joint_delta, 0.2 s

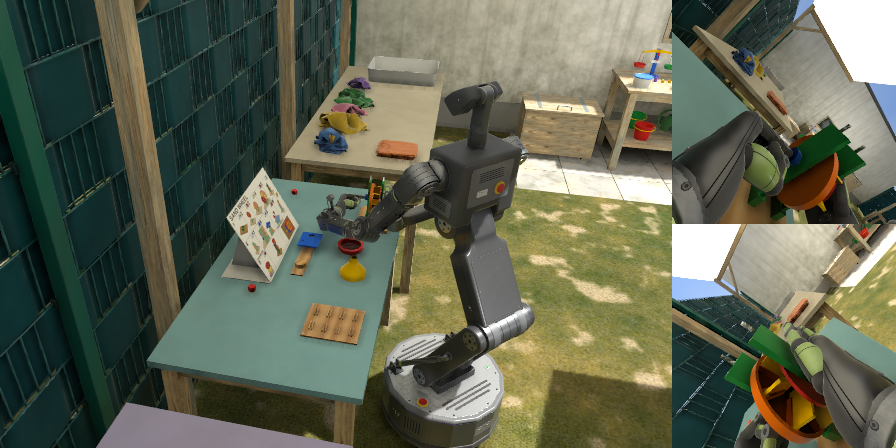R joints 34 -3 -84 69 124 95 14, 518 50 126, 95 30 4, 30 -95 -2, 30, tips 55 104 74, 27 143 97, 4 153 102, -17 145 98, -40 123 85. L joints 30 16 -18 46 -56 72 159, 527 90 111, -30 -95 4, -95 30 -7, 0, tips 21 -44 80, 18 -49 125, 6 -44 75, -10 -40 67, -22 -38 60. Torso joints 464. Base. Camera -1194 1392 1282, 71 -48 -52, -55 -84 2

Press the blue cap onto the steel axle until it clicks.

R502494502493501497500499t499500500i500500500m500500500r500499500 L492499498514499493503500t500500500i500500500m500500501r500500500l500500501 B500500500
